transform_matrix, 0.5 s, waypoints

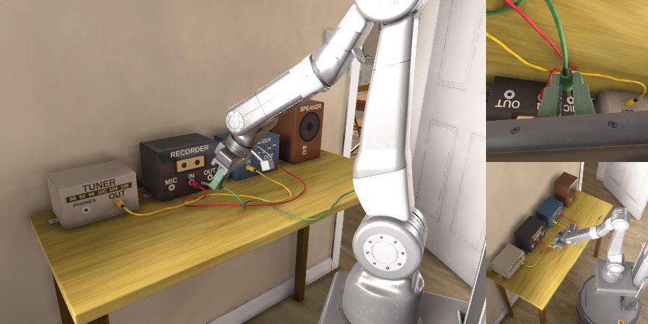R 491 -110 85, 52 -4 -85, 7 100 0, 12. Camera 75 656 446, 38 -86 -33, -91 -41 1
matrix: -0.852 0.072 0.518 0.491 0.063 0.997 -0.036 -0.110 -0.520 0.001 -0.854 0.085; gripper: 0.012

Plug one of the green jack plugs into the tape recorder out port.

matrix: -0.752 0.476 0.457 0.518 0.410 0.880 -0.242 -0.200 -0.517 0.006 -0.856 0.049; gripper: 0.000
